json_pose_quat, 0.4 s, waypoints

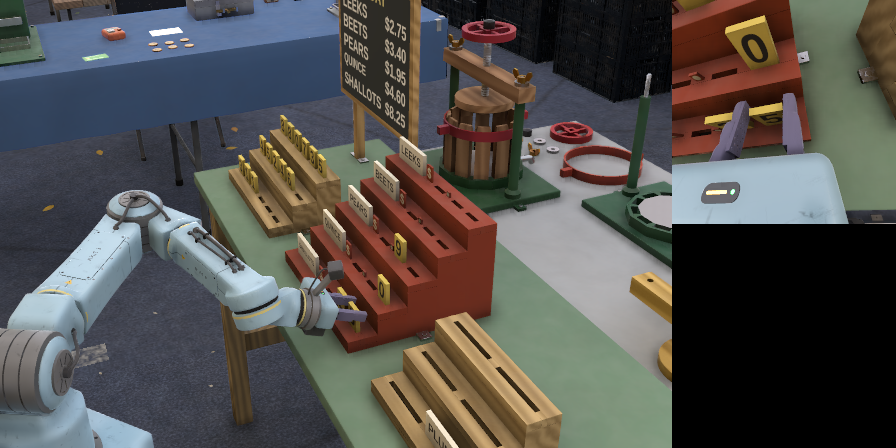R 501 -317 61, 70 -61 -37, -66 -75 -1, 39. Base. Camera -555 -861 893, 77 42 -48, 47 -88 -3
{"arm": {"position": [0.501, -0.317, 0.061], "rotation": [0.194, 0.774, -0.295, 0.526], "gripper": 0.039}, "base": [0.000, 0.000, 0.000]}

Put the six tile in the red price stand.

{"arm": {"position": [0.527, -0.290, 0.105], "rotation": [0.194, 0.774, -0.296, 0.526]}}
